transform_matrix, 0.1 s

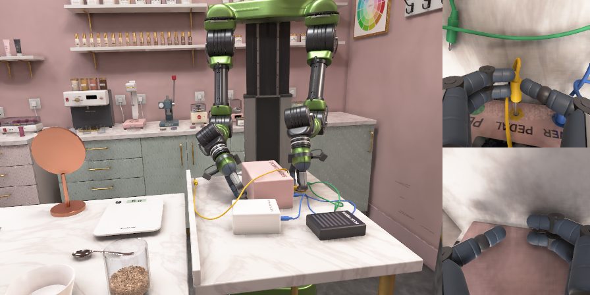R 629 -125 14, 16 45 -88, -95 -17 -26, 24, tips 0 -21 129, 12 20 131, -12 20 131. L 572 55 18, -17 -1 -99, 98 8 -17, 6, tips 0 13 128, 12 -10 130, -12 -12 131. Base. Camera 1537 -113 401, -97 -8 -24, -8 100 -3
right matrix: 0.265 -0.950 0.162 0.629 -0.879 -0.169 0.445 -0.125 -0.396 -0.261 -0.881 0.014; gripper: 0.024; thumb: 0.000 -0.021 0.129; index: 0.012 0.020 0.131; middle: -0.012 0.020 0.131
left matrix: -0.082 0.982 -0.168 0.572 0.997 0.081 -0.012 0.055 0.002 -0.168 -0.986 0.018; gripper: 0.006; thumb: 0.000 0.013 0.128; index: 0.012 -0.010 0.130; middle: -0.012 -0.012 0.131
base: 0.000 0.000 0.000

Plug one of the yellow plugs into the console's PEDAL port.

right matrix: 0.265 -0.950 0.162 0.629 -0.879 -0.169 0.446 -0.125 -0.396 -0.261 -0.880 0.014; thumb: 0.000 -0.022 0.130; index: 0.012 0.020 0.130
left matrix: -0.082 0.982 -0.168 0.574 0.997 0.081 -0.012 0.048 0.002 -0.168 -0.986 0.018; gripper: 0.000; thumb: 0.000 0.007 0.125; index: 0.012 -0.006 0.128; middle: -0.012 -0.006 0.128
